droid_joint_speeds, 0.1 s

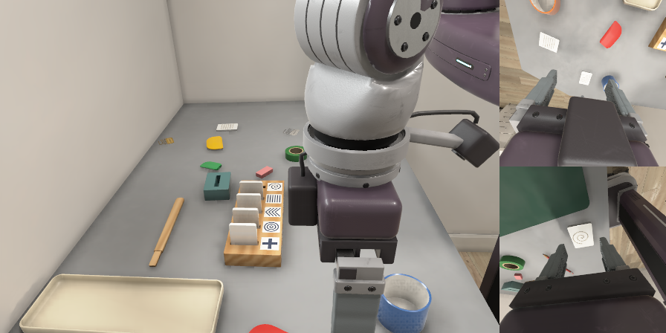R joints 67 56 34 110 -79 -11 -73, 157 -316 58, 4 37 -93, -99 12 0, 62. L joints 35 27 27 101 0 25 -35, 359 398 231, 0 0 -100, 0 -100 0, 94. Torso joints 817. Base. Camera 402 628 484, 12 -86 -49, -99 -10 -6

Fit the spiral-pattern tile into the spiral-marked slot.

[-0.04, 0.23, 0.40, -0.61, 0.25, -0.05, -0.22, 0.34, 0.00, 0.00, 0.00, 0.00, 0.00, 0.00, 0.00, 0.00, 0.000, 0.000, 0.000, 0.00]
